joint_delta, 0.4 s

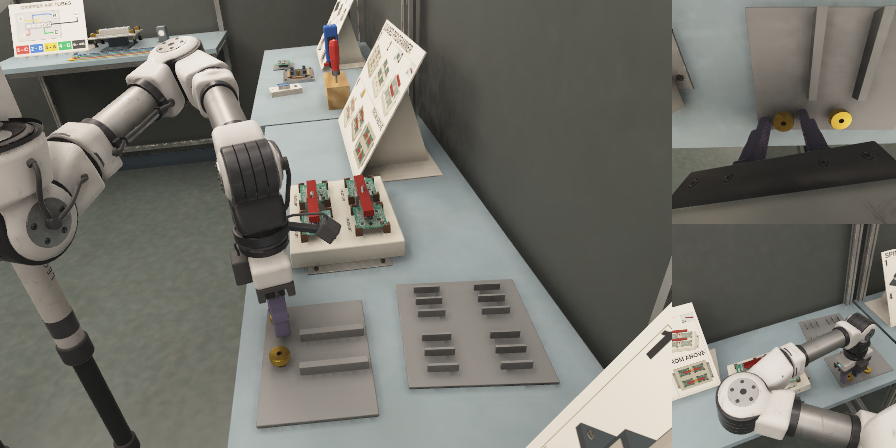R joints -68 105 86 142 79 81 -86, 540 -22 23, 1 0 -100, 22 -98 0, 40. Torso joints 583. Base. Camera 625 -538 474, 1 86 -52, 99 -6 -8

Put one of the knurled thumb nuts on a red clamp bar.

R500500499500499500500475 B500500500
